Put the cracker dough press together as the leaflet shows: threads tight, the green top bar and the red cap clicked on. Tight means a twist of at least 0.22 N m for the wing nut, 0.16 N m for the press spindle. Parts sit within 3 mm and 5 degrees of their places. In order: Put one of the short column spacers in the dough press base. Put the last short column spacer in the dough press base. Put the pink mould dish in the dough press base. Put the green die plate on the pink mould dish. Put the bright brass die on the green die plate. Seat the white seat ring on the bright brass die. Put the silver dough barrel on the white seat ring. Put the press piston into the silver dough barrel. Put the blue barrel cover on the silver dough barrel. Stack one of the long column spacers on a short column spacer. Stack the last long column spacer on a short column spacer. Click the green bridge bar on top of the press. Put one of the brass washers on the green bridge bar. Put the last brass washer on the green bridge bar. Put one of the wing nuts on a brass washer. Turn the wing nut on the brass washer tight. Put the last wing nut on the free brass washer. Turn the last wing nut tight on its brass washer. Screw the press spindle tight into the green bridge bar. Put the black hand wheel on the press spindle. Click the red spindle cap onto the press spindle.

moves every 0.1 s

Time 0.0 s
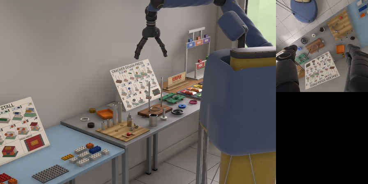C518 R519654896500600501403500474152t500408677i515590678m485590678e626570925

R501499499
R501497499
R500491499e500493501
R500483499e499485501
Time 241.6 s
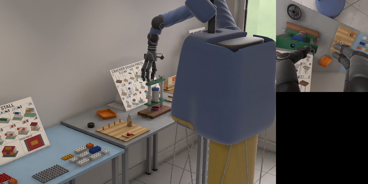C518 R517698919490598481459479411072t500451675i515546676m485545677e625580968

R492499475500494499500
R482500483500494500500
R478499494500493500500t500504499
R480499507499493500500t500504499e484499497
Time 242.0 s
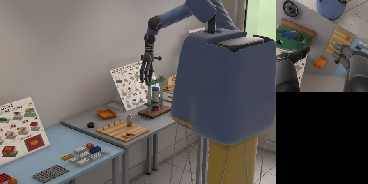C518 R512698912493598481467480408072t500451675i515546676m485545677e615579967

R486499517499493500500t500503500
R499499523500493501500
R512500522500493501500
R522499513500494501500t500496500
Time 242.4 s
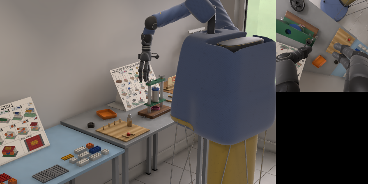C518 R511698921495598479478478405066t500457675i515546676m485545677e616579967

R526499502500494500500t500495500e522498502
R524499489501494500500
R518498482501494499500t500497500
R509498493500496499500
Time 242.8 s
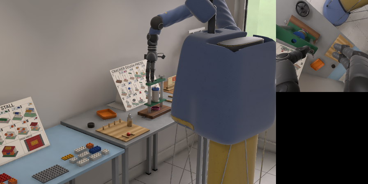C518 R520698919496598480487479403075t500447675i515546676m485545677e623578967

R501498508500499499500t500505500
R495499515505501499500t500506500
R492500514511500498500t500507495i500496494m500496494
R492501510512500498500t500510490i500488484m500488484
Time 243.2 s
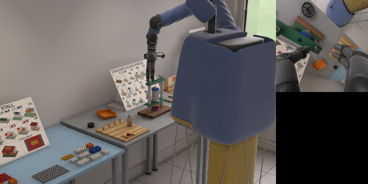C518 R520698925498599487488486402068t500454674i515544675m485544675e620575966

R493500508510500499500t500512485i500488485m500489485e483488492
R495500506508500499500t500511488i500490490m500490490
R497500505506500499500i500491497m500491497
R498501502i500489499m500489499
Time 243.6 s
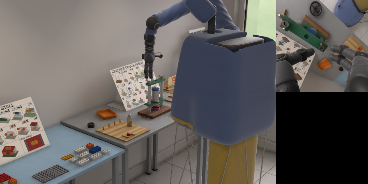C518 R517699929500600498488498401039t500468659i515530660m485530660e613571962

Rt500502500i500495500m500495500
R500500498501500500500t500505501i500495500m500495500
R500500498t500508500i500497500m500497500
R500501498t500505500
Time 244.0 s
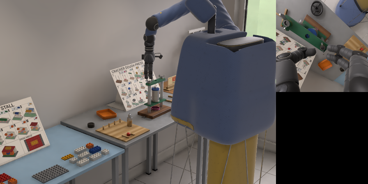C518 R517700929500600499488499401027t500473659i515522660m485522660e612571962

Rt500504500
R500500499t500499500
R500500499t500503498i500496499m500496499
Rt500501499i500499500m500499500
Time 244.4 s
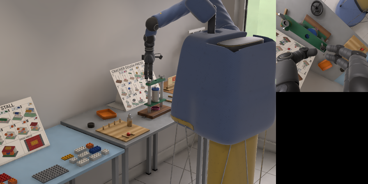C518 R517700929500600499488499401023t500475659i515521660m485521660e612571963

Rt500505498i500496498m500496498
Rt500501501i500502500m500501500
hold
hold
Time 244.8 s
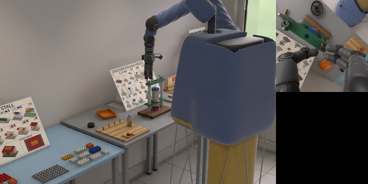C518 R517700929500600499488499401018t500478658i515520659m485519659e612571963

R500501499500495500500i500501501
R500504499500489500500
R500506499500487500500
R500507499501488500500
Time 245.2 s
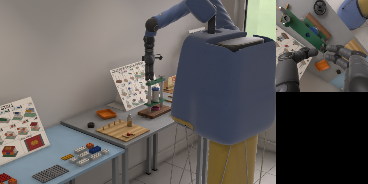C518 R517702929500600499501499400019t500478659i515521660m485520660e611572963

R500510499501493500500e496504501
R500511498e496506502
R499506498
hold
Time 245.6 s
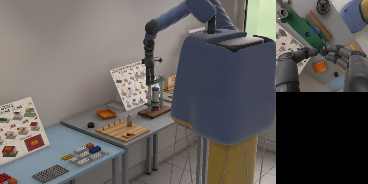C518 R517707929500600500507500400019t500478659i515521660m485520660e609574963

hold
Rt500504500i500496500m500496501
Rt500505500i500495500
Rt500505500i500495500m500495500
Rt500504500i500495500m500495500
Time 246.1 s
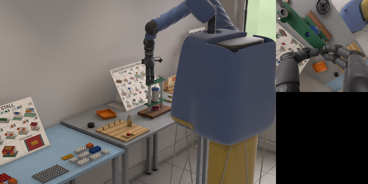C518 R517707929500600500507500400011t500483659i515517660m485516660e609574963

Rt500503500i500498500m500495500
R500499499t500498500i500499500m500499500
Rt500504497i500495497m500495497
Rt500511492i500490494m500490493
Rt500516490i500486492m500486491
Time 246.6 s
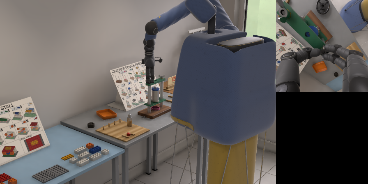C518 R517707929500600500507500400006t500485657i515514660m485514660e609574963

hold
Rt500514492i500486493m500485492
hold
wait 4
R500498499500513500500
